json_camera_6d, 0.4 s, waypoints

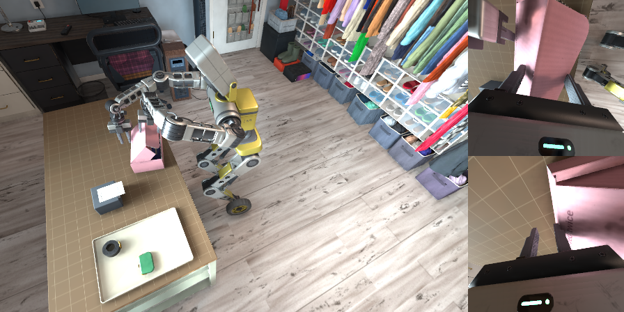R -607 -85 1295, 1 78 62, 97 -17 19, 31. L -452 -139 1233, -28 62 73, 92 -3 38, 78. Base. Camera 1104, 6 -60 -80
{"right": {"position": [-0.607, -0.085, 1.295], "rotation": [-0.257, -0.601, 0.756, 0.966, -0.171, 0.193], "gripper": 0.031}, "left": {"position": [-0.452, -0.139, 1.233], "rotation": [-0.260, -0.781, 0.568, 0.923, -0.029, 0.383], "gripper": 0.078}, "base": [0.000, 0.000, 0.000]}

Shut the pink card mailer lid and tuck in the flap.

{"right": {"position": [-0.606, -0.083, 1.296], "rotation": [-0.258, -0.600, 0.757, 0.966, -0.177, 0.189], "gripper": 0.031}, "left": {"position": [-0.474, -0.111, 1.261], "rotation": [-0.250, -0.782, 0.571, 0.958, -0.115, 0.262], "gripper": 0.078}, "base": [0.000, 0.000, 0.000]}
